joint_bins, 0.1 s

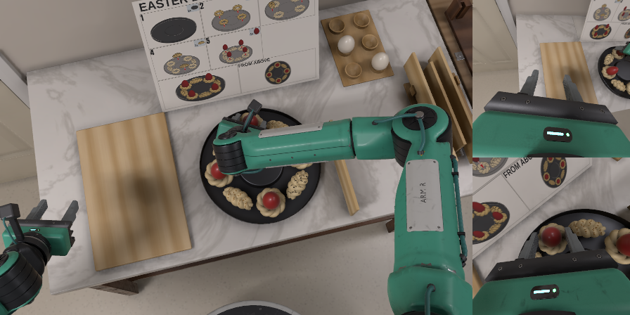R joints 64 39 -98 97 -154 86 116, 633 -280 42, 49 -46 -74, -68 -73 0, 56. L joints 82 58 -103 126 -148 47 64, 574 178 207, 65 -34 -68, -47 -88 0, 52. Torso joints 717. Base. Camera 227 -62 1149, 29 -13 -95, -43 -90 -1

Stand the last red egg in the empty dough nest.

129 129 128 129 129 129 127 130 128 128 128 128 128 128 128 121 128 128 128 128
